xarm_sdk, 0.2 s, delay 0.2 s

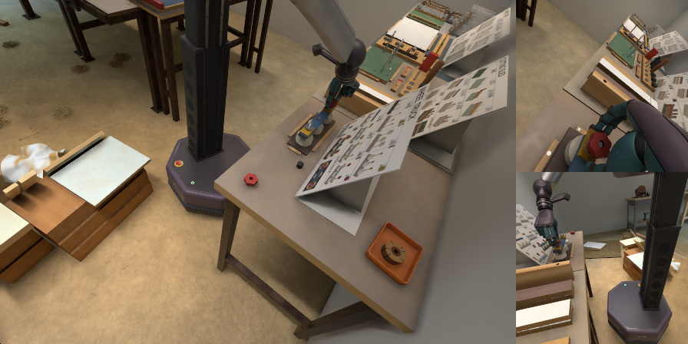R 432 187 921, 1 -1 -100, -25 97 -1, 46, tips 16 15 124, 24 76 125, 6 77 126, -10 42 57, -22 42 52. Base. Camera 794 -542 1412, -40 48 -78, 61 77 17
arm.set_servo_cartesian([432.0, 186.6, 921.2, -179.3, 0.2, -165.6])
arm.set_gripper_position(411)
arm.move_thumb(15.9, 14.9, 124.4)
arm.move_index(24.2, 75.7, 125.5)
arm.move_middle(6.2, 76.9, 125.8)
arm.move_ring(-9.7, 42.3, 56.9)
arm.move_little(-22.2, 41.5, 51.7)
base.move(0.0, 0.0, 0.0)

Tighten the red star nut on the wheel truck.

arm.set_servo_cartesian([432.6, 187.1, 921.8, -179.8, 0.1, -104.7])
arm.set_gripper_position(449)
arm.move_thumb(15.1, 13.7, 124.4)
arm.move_index(24.2, 79.0, 125.4)
arm.move_middle(6.2, 79.5, 125.8)
arm.move_ring(-9.7, 39.3, 64.4)
arm.move_little(-21.4, 40.2, 57.7)
base.move(0.0, 0.1, 0.0)
